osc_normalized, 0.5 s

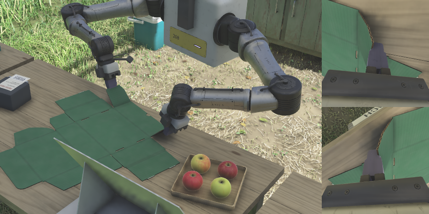R 395 -113 851, 3 34 -94, 8 94 34, 0. L 428 254 851, -3 -34 -94, 8 94 -34, 0. Base. Camera 1420 1267 1846, -58 -62 -54, -74 68 1

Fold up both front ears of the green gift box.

[0.043, 0.476, -0.011, -0.095, 0.012, 0.001, 1.00, -0.042, -0.478, -0.013, 0.093, -0.007, -0.001, 0.99, 0.000, 0.000, 0.000]
